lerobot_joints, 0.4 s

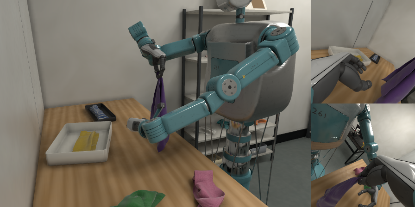R joints 75 23 -51 91 103 -92 -44, 429 -42 353, -3 8 -100, -34 94 9, 0, tips 11 41 125, 21 45 124, 5 51 125. L joints 61 3 -18 17 92 -82 -30, 541 39 170, -57 -73 -38, -79 62 0, 35, tips 15 -22 124, 21 -72 125, 4 -72 125. Torso joints 366. Base. Camera 839 913 532, -36 -89 -29, -92 38 -2
{"right_j1.pos": 75.4, "right_j2.pos": 23.5, "right_j3.pos": -50.9, "right_j4.pos": 91.2, "right_j5.pos": 102.8, "right_j6.pos": -91.7, "right_j7.pos": -44.0, "right_grip.pos": 0, "right_thumb_x.pos": 11.5, "right_thumb_y.pos": 41.4, "right_thumb_z.pos": 124.9, "right_index_x.pos": 21.3, "right_index_y.pos": 45.3, "right_index_z.pos": 123.9, "right_middle_x.pos": 4.8, "right_middle_y.pos": 51.1, "right_middle_z.pos": 125.2, "left_j1.pos": 61.1, "left_j2.pos": 3.5, "left_j3.pos": -18.2, "left_j4.pos": 16.8, "left_j5.pos": 91.8, "left_j6.pos": -82.0, "left_j7.pos": -29.9, "left_grip.pos": 36, "left_thumb_x.pos": 14.6, "left_thumb_y.pos": -22.2, "left_thumb_z.pos": 124.3, "left_index_x.pos": 21.4, "left_index_y.pos": -71.8, "left_index_z.pos": 125.4, "left_middle_x.pos": 3.8, "left_middle_y.pos": -72.3, "left_middle_z.pos": 125.2, "t1.pos": 366.1, "forward.pos": 0.0, "left.pos": 0.0, "turn_left.pos": 0.0}

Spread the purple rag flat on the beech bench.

{"right_j1.pos": 75.5, "right_j2.pos": 23.4, "right_j3.pos": -50.9, "right_j4.pos": 91.2, "right_j5.pos": 102.9, "right_j6.pos": -91.7, "right_j7.pos": -44.1, "right_grip.pos": 0, "right_thumb_x.pos": 18.1, "right_thumb_y.pos": 70.2, "right_thumb_z.pos": 112.1, "right_index_x.pos": 18.5, "right_index_y.pos": 29.9, "right_index_z.pos": 116.2, "right_middle_x.pos": 5.0, "right_middle_y.pos": 41.4, "right_middle_z.pos": 120.5, "left_j1.pos": 51.3, "left_j2.pos": 0.0, "left_j3.pos": -19.4, "left_j4.pos": 31.8, "left_j5.pos": 89.2, "left_j6.pos": -75.5, "left_j7.pos": -23.0, "left_grip.pos": 36, "left_thumb_x.pos": 14.8, "left_thumb_y.pos": -22.2, "left_thumb_z.pos": 124.3, "left_index_x.pos": 21.3, "left_index_y.pos": -71.1, "left_index_z.pos": 125.3, "left_middle_x.pos": 3.8, "left_middle_y.pos": -72.4, "left_middle_z.pos": 125.1, "t1.pos": 366.0, "forward.pos": 0.1, "left.pos": -0.2, "turn_left.pos": 0.0}
